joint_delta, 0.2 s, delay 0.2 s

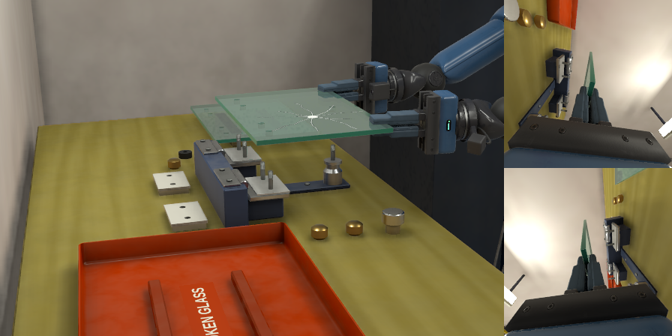R joints -15 -18 87 21 22 -110, 502 -134 144, 99 13 0, 0 0 -100, 8. L joints -15 -18 87 21 22 -109, 503 132 143, 99 -13 0, 0 0 100, 8. Torso joints 845. Base. Camera 972 1274 454, -21 -93 -30, -97 23 -3

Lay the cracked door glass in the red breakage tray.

R497499497490520510492 L498500495486522509492
